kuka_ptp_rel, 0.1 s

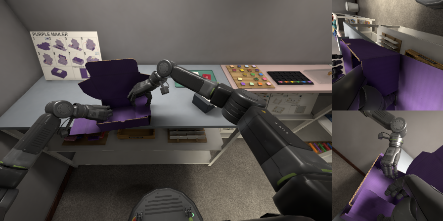R joints 77 11 -73 64 101 -62 -50, 533 78 878, 0 14 -99, -3 99 14, 46, tips 16 22 124, 21 79 126, 4 86 125, -13 87 122, -28 88 109. L joints 31 46 -25 93 75 -63 -106, 544 284 799, 70 5 -71, 20 94 27, 0, tips 17 -43 123, 16 -56 126, 4 -50 123, -12 -51 120, -27 -50 109. Torso joints 256. Base. Head -5 47. Camera 104 -8 1341, 63 -6 -77, -8 -100 0

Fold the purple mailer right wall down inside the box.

R: PTP_REL {A1 -0.06, A2 0.04, A3 0.06, A4 0.05, A5 0.04, A6 0.03, A7 -0.10}
R: GRIP(15.6)
R: SET_thumb({thumb_x 0.3, thumb_y 4.4, thumb_z -1.0})
R: SET_index({index_x 0.0, index_y -4.2, index_z -0.5})
R: SET_middle({middle_x 0.0, middle_y -4.3, middle_z -0.4})
R: SET_ring({ring_x 0.0, ring_y -1.5, ring_z 0.0})
R: SET_little({little_x 0.0, little_y -1.6, little_z -0.2})
